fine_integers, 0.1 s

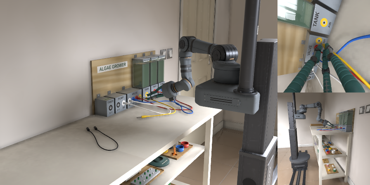R 658 -270 920, 91 -2 -42, -23 -86 -45, 16. Base. Camera -342 1322 1414, 55 -80 -24, -83 -56 -1
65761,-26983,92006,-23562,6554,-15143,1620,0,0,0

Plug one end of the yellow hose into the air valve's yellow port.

65849,-26929,92104,-23508,6391,-15110,39,1,3,0
